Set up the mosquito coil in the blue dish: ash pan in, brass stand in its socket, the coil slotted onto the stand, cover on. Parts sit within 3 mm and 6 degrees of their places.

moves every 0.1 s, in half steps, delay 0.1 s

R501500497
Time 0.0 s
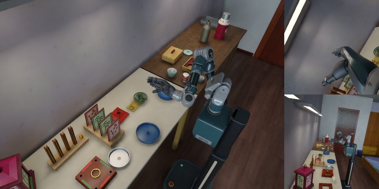C545 R521700467403482483482504598096t515488623i521606624m504606625r487607622l472604602e601679516

hold
Ri501500500r500489501l500498501
Ri502500500m501500500r500458494l502476507
Ri502500500m502500500r502437467l506446496
Rm502500500r503449447l507439468
Rr502476456l505461455
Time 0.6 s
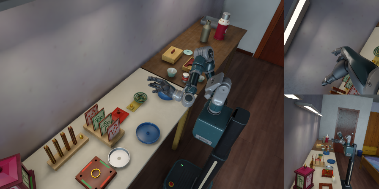C545 R521700467403482483482504598096t515488623i523605624m505606625r488550603l476563606e601679516

Rr501496479l501489465
Rl500501484
Rr500500498l500501494
R500496496r500501496l501500497
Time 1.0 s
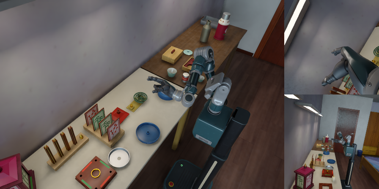C545 R521700467403482483482504598096t515488623i523606624m506606625r490539570l478539562e601679516

R500490496e500490500
R503480496r500500498e500480500
R503470496r500500499e498468501
R501462497e498460501
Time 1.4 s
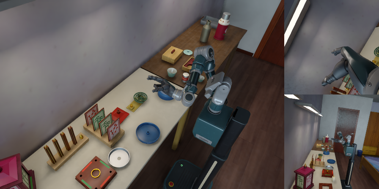C545 R521698467403482483482504598096t515488623i523606624m506606625r490540567l479539560e601677516

R501452497e500456500
R500446496e504454503
R502446495e504456503
R503454496e501458502
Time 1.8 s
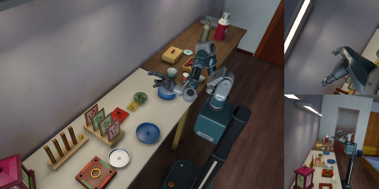C545 R521687467403482483482504598096t515488623i523606624m506606625r490540566l479539560e601666516

R501458497e500458500
R501458497e500458500
R500458496e500458500
R500460496e498460501
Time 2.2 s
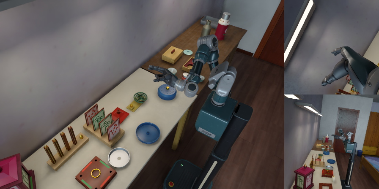C545 R521679467403482483482504598096t515488623i523606624m506606625r490540566l479539560e602659517

R501458497e498460501
R501460497e498458501
R503456496e500456500
R502456495e500456500
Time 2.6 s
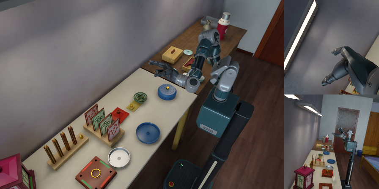C545 R521669467403482483482504598096t515488623i523606624m506606625r490540566l479539560e601648517

R500456496e500458500
R500458496e500458500
R501460497e498458501
R503456496e498458501
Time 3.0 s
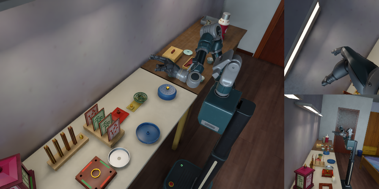C545 R521661467403482483482504598096t515488623i523606624m506606625r490540566l479539560e602642516

R501458497e498458501
R501456497e500458500
R500458496e500458500
R502458495e500458500
